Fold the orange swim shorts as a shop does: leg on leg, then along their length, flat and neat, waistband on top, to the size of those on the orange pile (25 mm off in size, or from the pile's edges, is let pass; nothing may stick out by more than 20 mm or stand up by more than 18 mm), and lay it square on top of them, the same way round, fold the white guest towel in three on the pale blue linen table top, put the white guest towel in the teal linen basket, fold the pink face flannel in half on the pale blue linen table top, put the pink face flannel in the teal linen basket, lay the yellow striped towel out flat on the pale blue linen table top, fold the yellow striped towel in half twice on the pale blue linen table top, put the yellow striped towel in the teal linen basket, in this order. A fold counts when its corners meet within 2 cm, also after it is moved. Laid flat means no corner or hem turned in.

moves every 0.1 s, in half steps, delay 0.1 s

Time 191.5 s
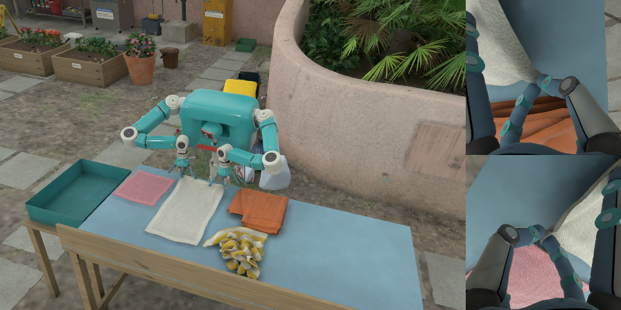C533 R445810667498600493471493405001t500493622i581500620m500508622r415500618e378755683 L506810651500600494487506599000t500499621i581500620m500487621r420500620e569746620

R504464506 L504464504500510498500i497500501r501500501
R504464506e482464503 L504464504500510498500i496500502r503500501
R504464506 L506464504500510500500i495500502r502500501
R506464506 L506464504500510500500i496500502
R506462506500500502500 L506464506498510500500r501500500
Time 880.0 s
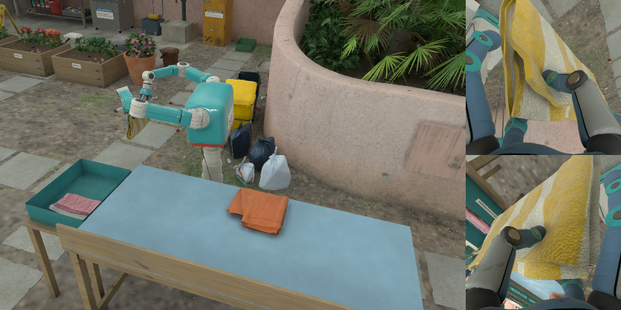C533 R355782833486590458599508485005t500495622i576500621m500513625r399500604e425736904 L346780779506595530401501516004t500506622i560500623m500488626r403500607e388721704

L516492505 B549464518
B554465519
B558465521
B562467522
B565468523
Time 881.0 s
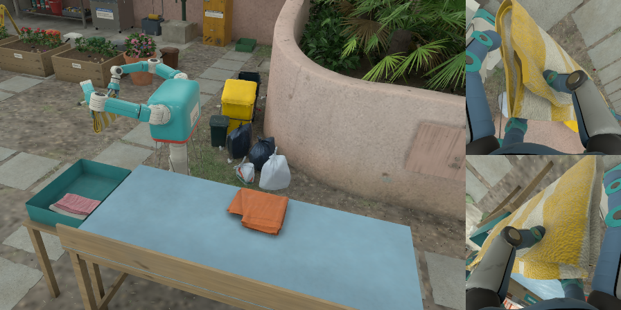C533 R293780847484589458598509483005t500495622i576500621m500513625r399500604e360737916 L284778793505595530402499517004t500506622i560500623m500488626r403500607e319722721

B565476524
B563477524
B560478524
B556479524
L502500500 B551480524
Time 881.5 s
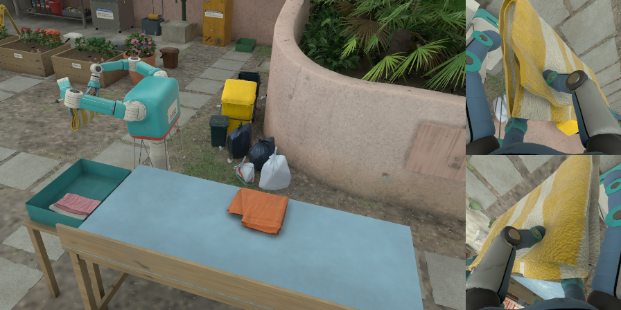C533 R255781854485589457598509483005t500495622i576500621m500513625r399500604e323738922 L246779800505595530401500517004t500506622i560500623m500488626r403500607e283722728

B546481524
B540481524
B534482524
B528483524
B521483524
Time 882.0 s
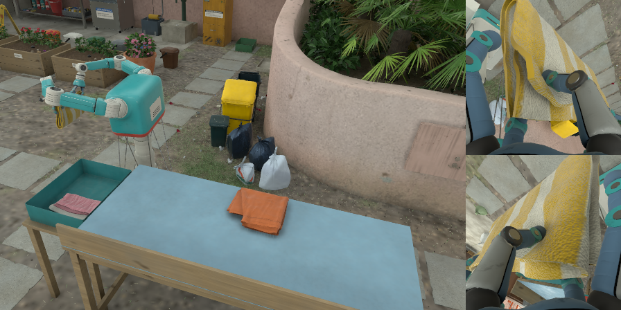C533 R228783860486589457598507483005t500495622i576500621m500513625r399500604e299737927 L219780806506595529402501517004t500506622i560500623m500488626r403500607e259722731

B514483525
B507483526
B501483527
B498484520
B497486512
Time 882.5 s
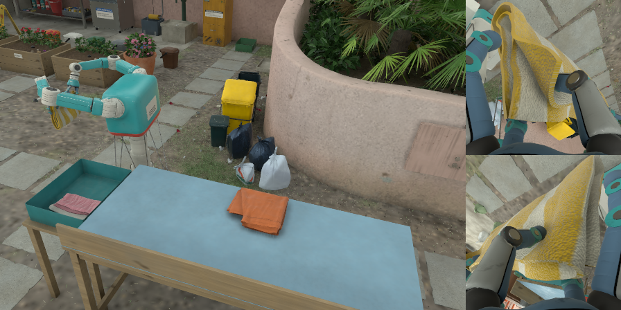C533 R220782855487589457599508488005t500495622i576500621m500513625r399500604e286738926 L213780801505595530401501513004t500506622i560500623m500488626r403500607e254722730

B498486517
B500487527
B500488536
B500489544
R504500502 L502500502 B500491546
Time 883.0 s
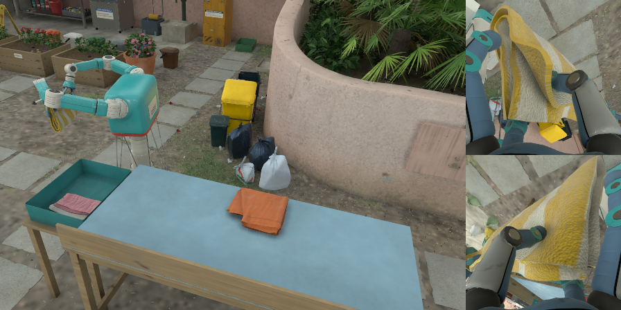C533 R217781844490589456600509496005t500495622i576500621m500513625r399500604e276738922 L215779790501595530400500505004t500506622i560500623m500488626r403500607e261722724

L498502502500498500500 B501493553
B501495559
R502502502 L504500502 B502496569
B502499573
B503503567
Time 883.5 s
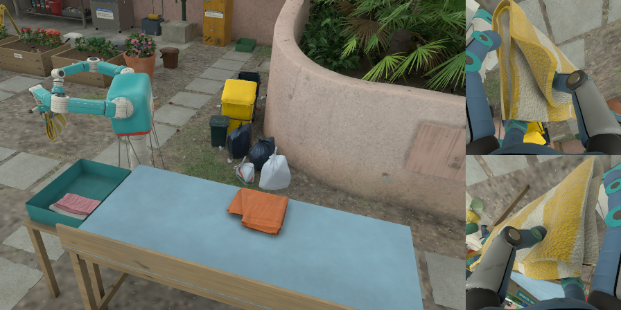C533 R209783819501589455598507516004t500496622i576500621m500513625r399500604e253737907 L219780765496595530401501483004t500506622i560500623m500489626r403500607e280722708

L506498508 B504506571
R496506504 B505509578
B507507590
R524488505 L524488505 B507506603
R520494511498498502500 B507506613
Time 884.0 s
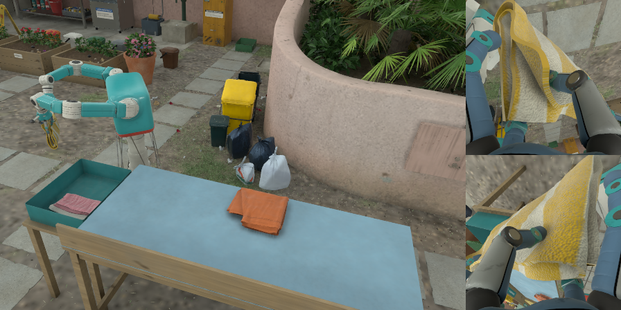C533 R210782787510589456592508538004t500496622i576500621m500513625r399500604e233736886 L231780737489595528408501462004t500506622i560500623m500489626r403500607e306720694

R514496506 B509506614
L500506492 B511505608
B507505587
B503506577
L507494516 B502506577
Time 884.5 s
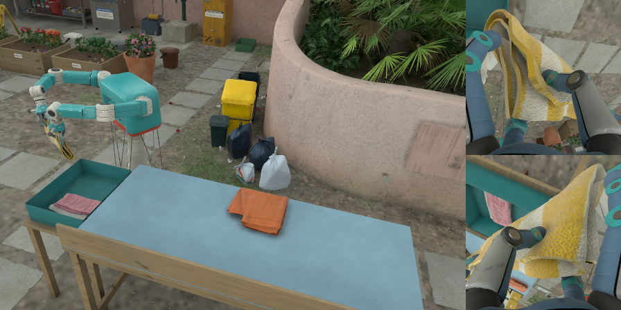C533 R225782737526589463572508569004t500496622i576500621m500513625r399500604e212736835 L263779698479595522427500431004t500506623i560500623m500489626r403500607e348721684

R517478543 B500509580
B501515578
B499518573
L500506496 B499519567
B499522560
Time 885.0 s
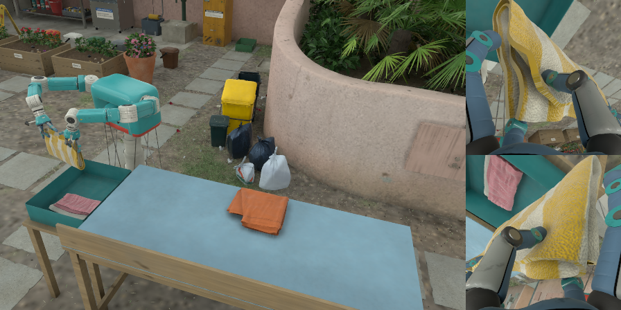C533 R243782707534589470552508585004t500496622i576500621m500514625r399500604e203735801 L291779680474595516449500414004t500506623i560500623m500489625r403500607e378719689

R517494529 B498525557
R525504519500490500500 L500504510 B497528551
R525504523 L501506516 B496530547
R521502527 L499502526500504498500 B496532542
R517500523500492502500 L497502526 B497534538
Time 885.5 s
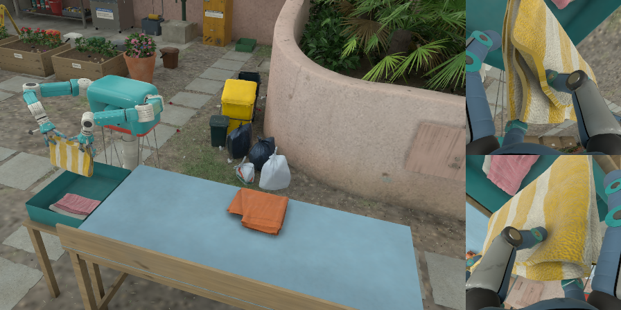C533 R259781692539589477536508593004t500496621i576500621m500514625r399500604e203735777 L311778672471595510466500406004t500506623i560500623m500489625r403500607e396719697

L498508504502502498500 B497535532
R495512472502502500500 L499514470 B497536524
R487516458502506498500 B498537516
R491510476 L501510480 B504538512
L502500494498498502500 B516538505
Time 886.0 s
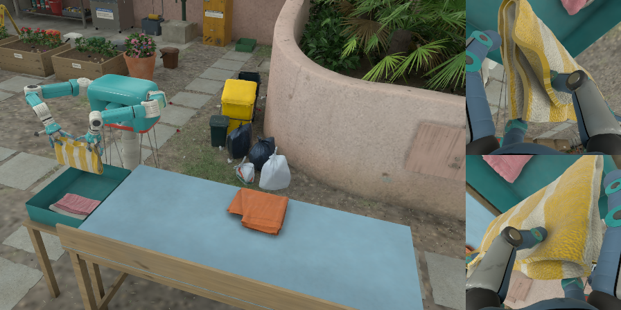C533 R268781688541589480527509596004t500496621i576500621m500514625r399500604e208737761 L320779673472595509471501404004t500506623i560500623m500489625r403500607e400723701

R506500502500500502500 L508500500498498502500 B530538489
R508492510 B534537481
B527537479
L501472544
R506496512
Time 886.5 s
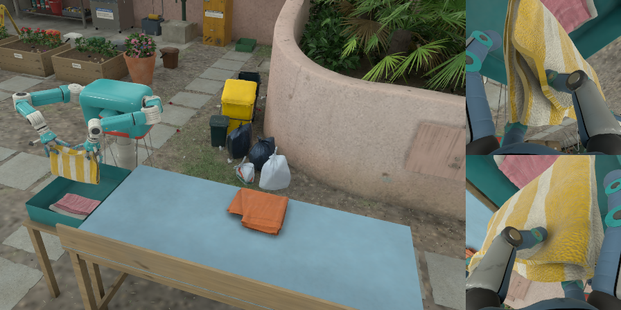C533 R269782671542589482524508597004t500497621i576500621m500514625r399500604e205735746 L322779657470595507477500403004t500506623i560500623m500489625r403500607e406719693

hold
hold
L507506528502506498500
R514500516 L499508532502508496500
R515502520500494500500 L495508536
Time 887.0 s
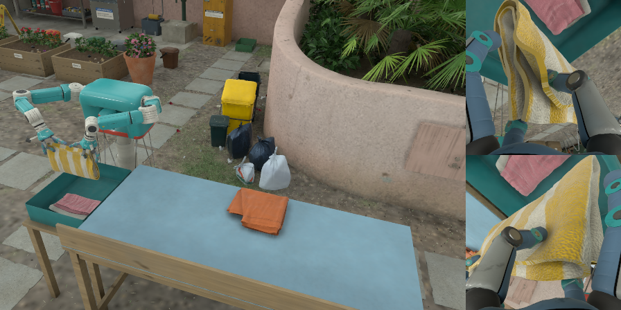C533 R265781672541589480529509595004t500496621i576500621m500514625r399500604e203734750 L319778657470595507476500403004t500507623i560500623m500489625r403500607e403719690

R517500519500492502500 L499506534500508498500
R517500517 L501506530
hold
R508500514 L499502522500504498500 B500500500
L501502522
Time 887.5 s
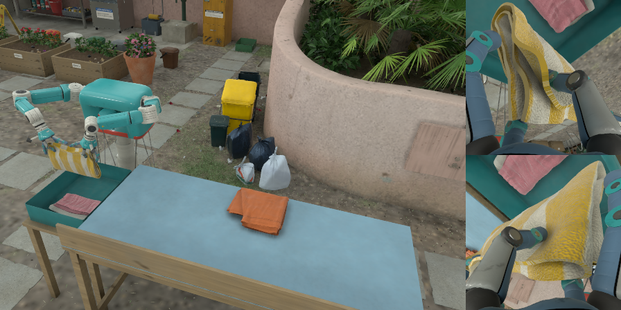C533 R265781673541589481527508596004t500496621i576500621m500514625r399500604e203734750 L318778658471595508474500403004t500507623i560500623m500489625r403500607e403719690

hold
hold
R510500514 L499506524
hold
hold
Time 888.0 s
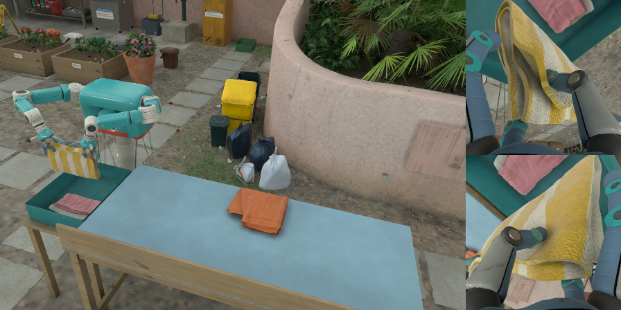C533 R265781673541589481527508596004t500496621i576500621m500514625r399500604e203734750 L318778658471595507475500403004t500507623i560500623m500489625r403500607e403719690

hold
hold
hold
hold
hold
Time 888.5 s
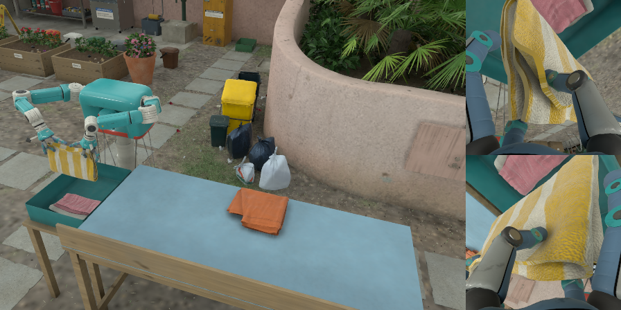C533 R265781673541589481527508596004t500496621i576500621m500514625r399500604e203734750 L318778658471595507475500403004t500507623i560500623m500489625r403500607e403719690

hold
hold
hold
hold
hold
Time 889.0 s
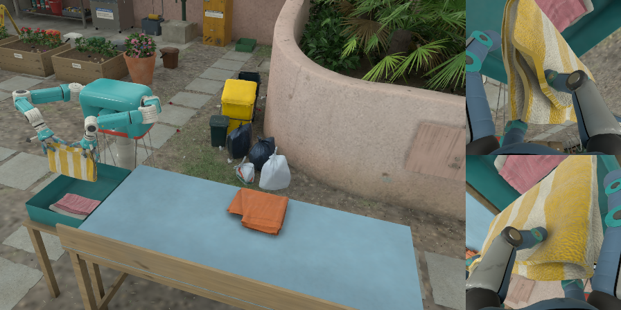C533 R265781673541589481527508596004t500496621i576500621m500514625r399500604e203734750 L318778658471595507475500403004t500507623i560500623m500489625r403500607e403719690

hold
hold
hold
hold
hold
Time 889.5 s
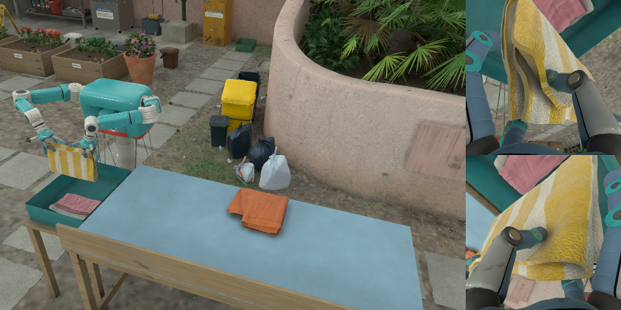C533 R265781673541589481527508596004t500496621i576500621m500514625r399500604e203734750 L318778658471595507475500403004t500507623i560500623m500489625r403500607e403719690

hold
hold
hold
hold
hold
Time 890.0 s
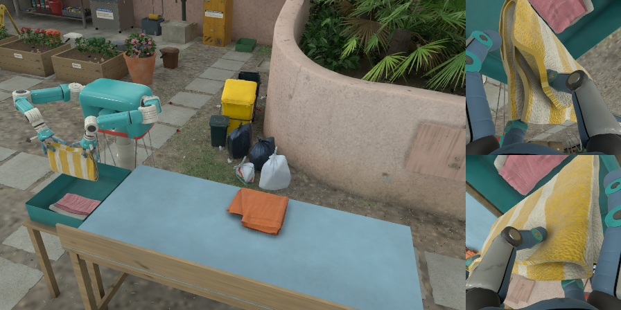C533 R265781673541589481527508596004t500496621i576500621m500514625r399500604e203734750 L318778658471595507475500403004t500507623i560500623m500489625r403500607e403719690

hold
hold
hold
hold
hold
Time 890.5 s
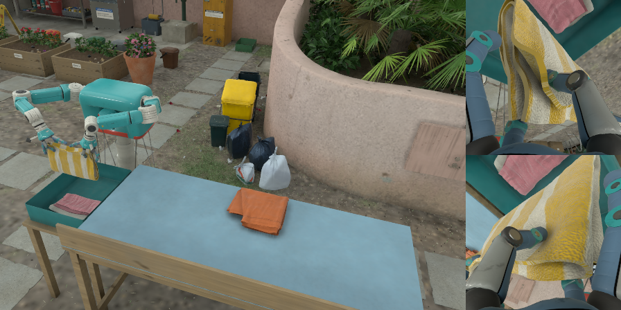C533 R265781673541589481527508596004t500496621i576500621m500514625r399500604e203734750 L318778658471595507475500403004t500507623i560500623m500489625r403500607e403719690

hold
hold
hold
R512500516
hold
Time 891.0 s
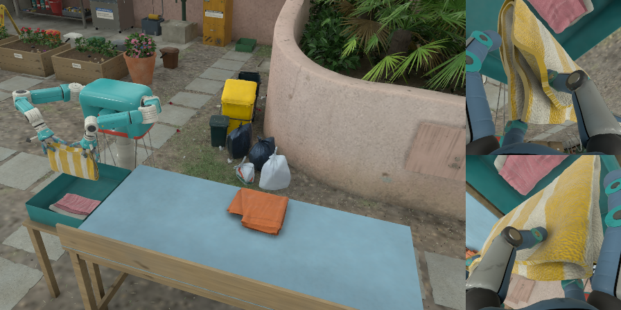C533 R265781673541589481527508596004t500496621i576500621m500514625r399500604e203734750 L318778658471595507475500403004t500507623i560500623m500489625r403500607e403719690

hold
hold
hold
hold
hold
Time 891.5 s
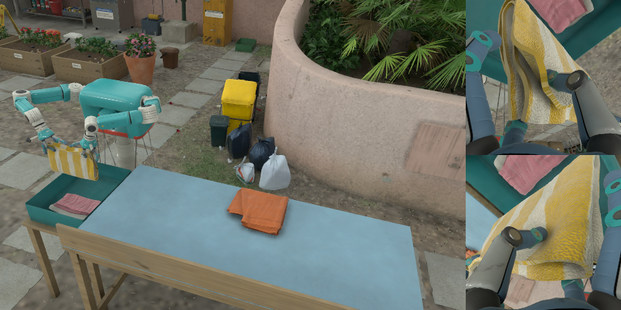C533 R265781673541589481527508596004t500496621i576500621m500514625r399500604e203734750 L318778658471595507475500403004t500507623i560500623m500489625r403500607e403719690

hold
hold
hold
hold
L499506526
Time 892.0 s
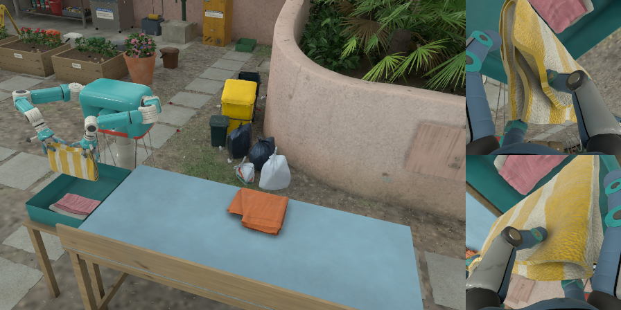C533 R265781673541589481527508596004t500496621i576500621m500514625r399500604e203734750 L318778658471595507475500403004t500507623i560500623m500489625r403500607e403719690

hold
hold
hold
hold
R514502514 L503504524502506498500
